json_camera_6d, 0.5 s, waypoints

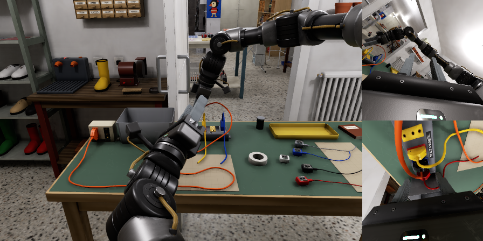R 55 -37 1018, -32 85 41, -6 42 -91, 64. L 32 -31 560, 41 -71 58, 50 -36 -79, 40. Camera 1358, -2 -91 -42
{"right": {"position": [0.055, -0.037, 1.018], "rotation": [0.945, 0.317, 0.083, -0.060, 0.418, -0.906], "gripper": 0.064}, "left": {"position": [0.032, -0.031, 0.560], "rotation": [-0.763, -0.611, -0.211, 0.504, -0.358, -0.786], "gripper": 0.040}}

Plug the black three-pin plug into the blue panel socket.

{"right": {"position": [0.070, -0.133, 0.990], "rotation": [0.917, 0.370, 0.149, -0.063, 0.503, -0.862], "gripper": 0.064}, "left": {"position": [0.032, -0.031, 0.560], "rotation": [-0.762, -0.612, -0.210, 0.503, -0.356, -0.787], "gripper": 0.040}}
